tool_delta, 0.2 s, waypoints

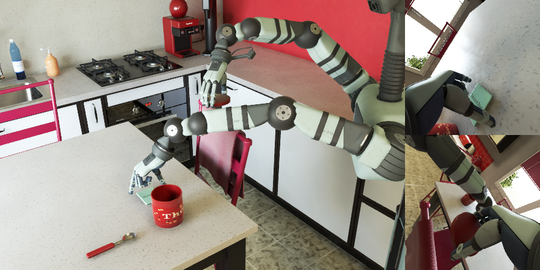R 28 476 1163, 2 100 -3, -51 -2 -86, 79, tips 12 -8 104, 17 83 106, 3 84 106, -10 83 102. L -190 677 994, -1 100 0, 94 1 34, 61, tips 13 11 103, 13 -89 104, 5 -36 62, -9 -34 55. Camera 1758, -2 46 89, 100 4 0

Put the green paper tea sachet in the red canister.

R500500499500500500486t500517503i499488502m501495501r500500500 L501498502500500500492t500496501i500508501m500500500r500500500
